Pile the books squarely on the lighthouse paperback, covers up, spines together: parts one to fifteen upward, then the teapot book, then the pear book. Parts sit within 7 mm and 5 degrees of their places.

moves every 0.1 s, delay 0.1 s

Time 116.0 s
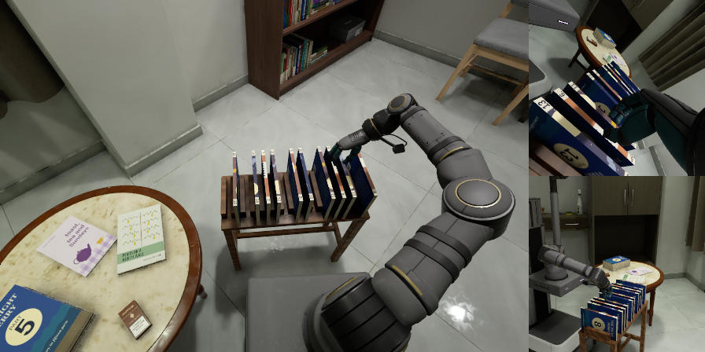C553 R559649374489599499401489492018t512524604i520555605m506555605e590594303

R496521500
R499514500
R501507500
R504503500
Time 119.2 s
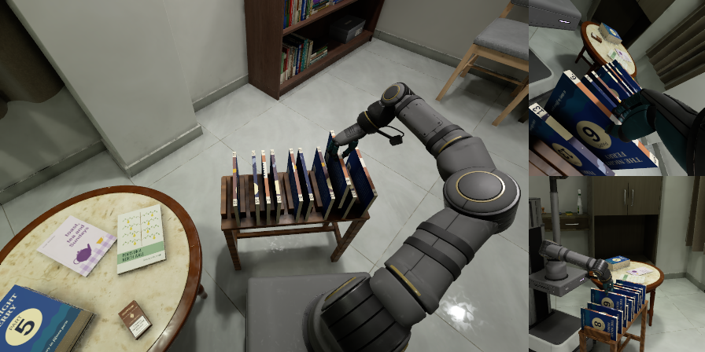C553 R558638375500600500400500491006t512530604i519549605m504548605e587586303

R487431506501497495500
R477448511501494491500
R470466514501493488500
R465481516502492485500
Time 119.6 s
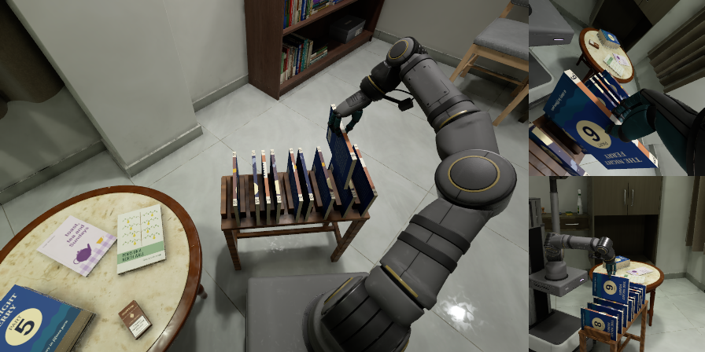C553 R552615378509600502401509486006t512530604i519549605m504548605e577577307

R462489516503492484500
R461495516504492483500
R460500515505493482500
R458504514505493480500
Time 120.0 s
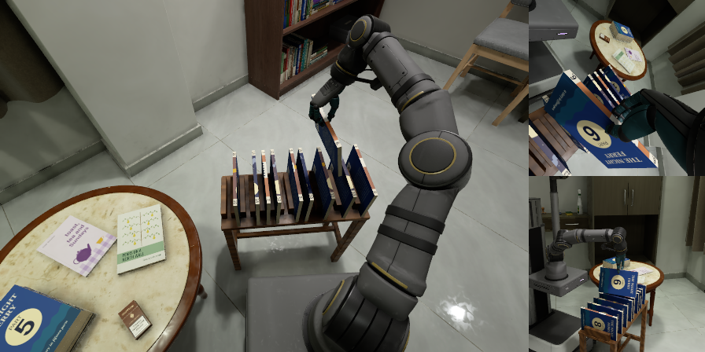C553 R540613383528596507407529478006t512530604i519549605m504548605e564575313

R456507512506494478500
R455509509507494477500
R454511506508495475500
R453512501509495474500
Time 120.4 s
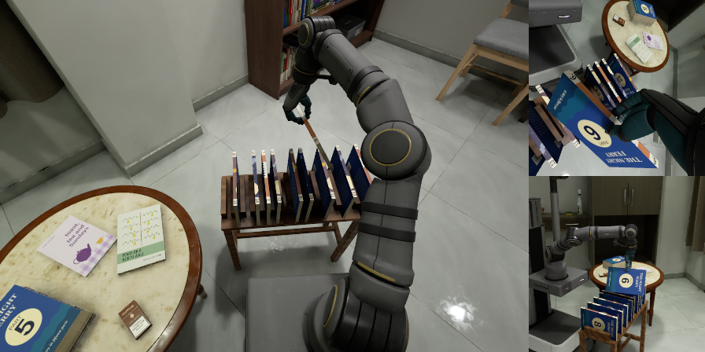C553 R526616387551584516420554474006t512530604i519549605m504548605e550574317

R451512496510496473500e458499504
R450513489511496472500t502521491m500491496
R448514484511495472500
R447516477511494472500
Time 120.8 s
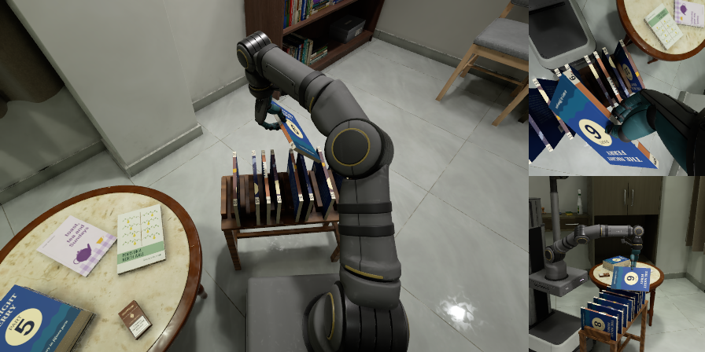C553 R512619386572564526440577478006t512530604i519548605m504548604e540573318

R447518471511493473500
R446524464512492474500
R446531460512490476500
R448538458512489478500
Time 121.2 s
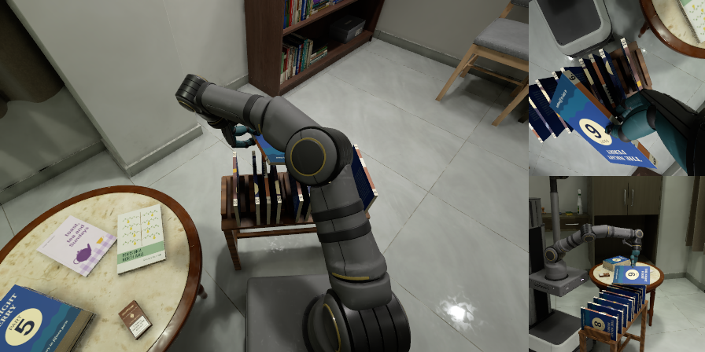C553 R491627375586531541472595487006t512530604i519548605m504548604e520575316

R452541459510489481500e456524493
R462535466508491486500
R473526475506493490500
R486514487
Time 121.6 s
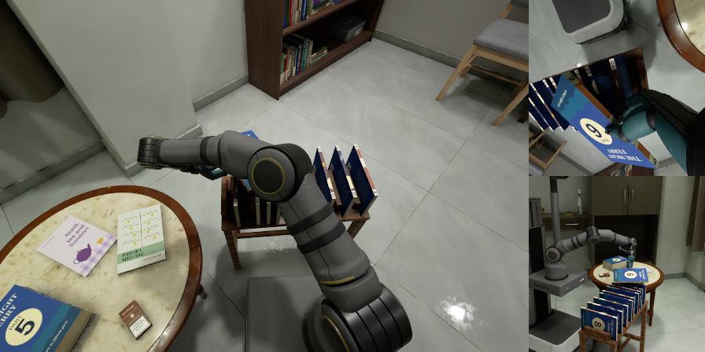C553 R477639363584509553492600495006t512530604i519548605m504548604e507583313

hold
hold
R501499500
Rt501521491m500492497
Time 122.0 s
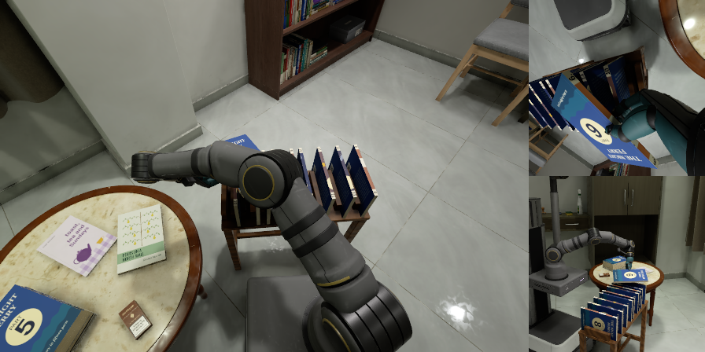C553 R475640362583507555494600496006t512530604i519548605m504548604e505584313

hold
hold
hold
R502498500
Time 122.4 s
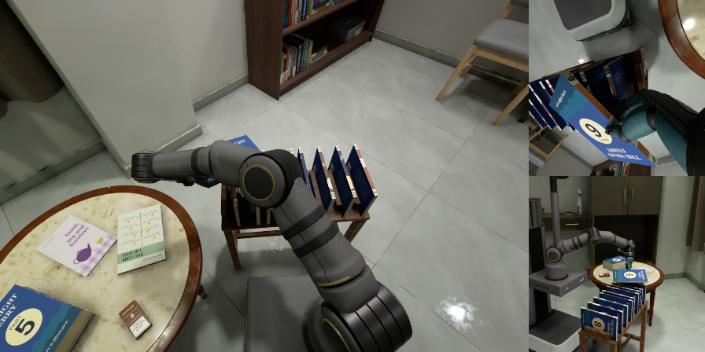C553 R475640362583507555494600496006t512530604i519548605m505548605e505584313

hold
hold
R501499500500500499500
hold
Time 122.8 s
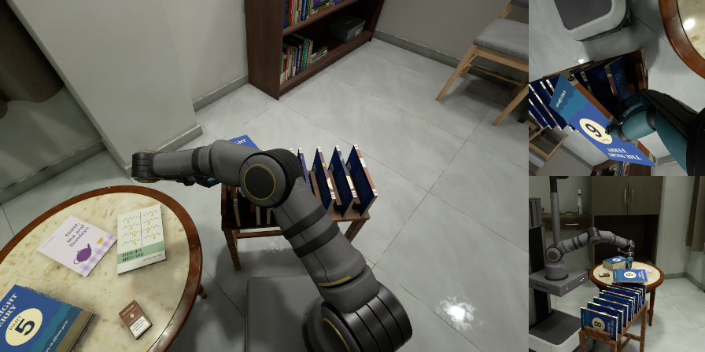C553 R476640362583507555494600496006t512530604i519548605m505548605e505584313

hold
B499502503
B498509511
B496519523
